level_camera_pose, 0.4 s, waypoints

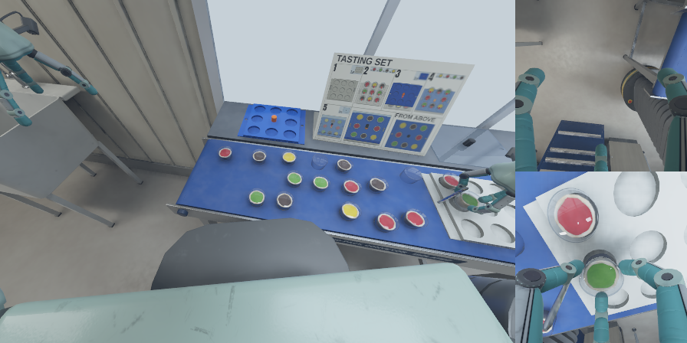R 625 452 226, 0 100 -1, 48 0 -88, 48, tips 0 -32 146, 28 17 146, -27 16 146. L -496 233 384, 0 100 0, 88 0 47, 142, tips 0 82 147, 71 -41 147, -71 -41 147. Base. Camera 504, 0 81 58, 100 0 0
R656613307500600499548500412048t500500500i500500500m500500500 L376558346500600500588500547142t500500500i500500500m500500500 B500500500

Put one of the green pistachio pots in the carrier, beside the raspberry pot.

R656614307500600500548500412033t500512496i486491495m514492495
